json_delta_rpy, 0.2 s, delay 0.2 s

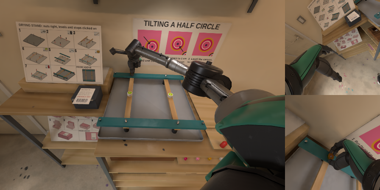R 689 -364 86, 0 0 -100, 84 -54 0, 19, tips 13 31 123, 23 65 125, 6 64 124, -10 43 56, -22 42 51. L 398 323 218, 0 -1 -100, -93 37 0, 96, tips 15 12 123, 21 -106 124, 4 -106 125, -13 -107 122, -28 -104 102. Base. Head -33 38. Camera 110 -47 492, 61 -43 -67, -54 -84 5

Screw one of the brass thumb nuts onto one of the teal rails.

{"right": {"position": {"x": 0.3, "y": -0.4, "z": -0.2}, "grip": 0.24, "thumb": {"thumb_x": 0.1, "thumb_y": -2.8, "thumb_z": 0.5}, "index": {"index_x": 0.2, "index_y": 2.5, "index_z": 1.1}, "middle": {"middle_x": 0.0, "middle_y": 1.7, "middle_z": 0.5}}}
